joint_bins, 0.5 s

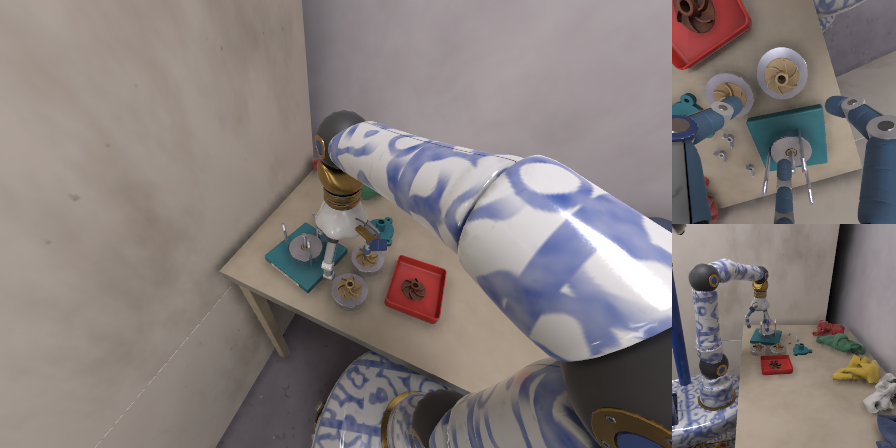R joints -24 -6 12 109 1 76 -71, 321 198 138, 1 0 -100, -29 96 0, 92, tips 0 -54 146, 47 27 147, -47 27 147. Torso joints 349. Base. Camera 19 163 553, 67 10 -73, 15 -99 0

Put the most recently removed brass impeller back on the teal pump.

130 117 124 166 130 99 117 165 128 128 128 128 128 128 128 128 128 128 128 128 128
